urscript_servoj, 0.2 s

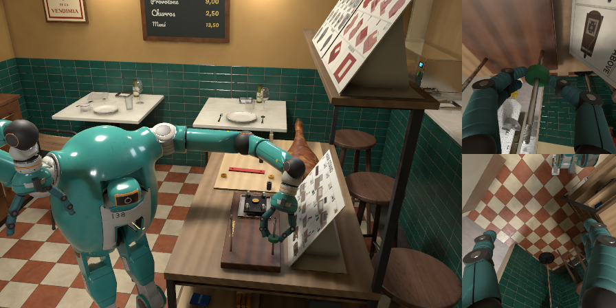R joints 15 130 23 113 137 -94 -53, 301 -320 1194, 0 0 -100, 0 100 0, 126, tips 0 -75 146, 12 74 147, -12 74 147. L joints 81 65 -58 66 -71 82 43, 587 294 989, 8 -42 -90, 90 41 -11, 34, tips 0 22 145, 12 -24 147, -12 -34 147. Torso joints 473. Base. Camera 1231 -523 1767, -66 62 -42, 68 73 1
servoj([0.2604, 2.2718, 0.4018, 1.9799, 2.3869, -1.6427, -0.9293]) # right
rq_move(0) # right
set_thumb([0.000, -0.075, 0.146]) # right
set_index([0.012, 0.074, 0.147]) # right
set_middle([-0.012, 0.074, 0.147]) # right
servoj([1.4078, 1.1296, -1.0178, 1.1461, -1.2345, 1.4337, 0.7573]) # left
rq_move(186) # left
set_thumb([0.000, 0.022, 0.145]) # left
set_index([0.012, -0.024, 0.147]) # left
set_middle([-0.012, -0.034, 0.147]) # left
set_torso([0.473])
set_base([0.000, 0.000, 0.0000])

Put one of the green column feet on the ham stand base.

servoj([1.3579, 1.1141, -1.0242, 1.1468, -1.2462, 1.3832, 0.7348]) # left
rq_move(217) # left
set_thumb([0.000, 0.015, 0.143]) # left
set_index([0.012, -0.015, 0.144]) # left
set_base([0.000, 0.000, 0.0003])
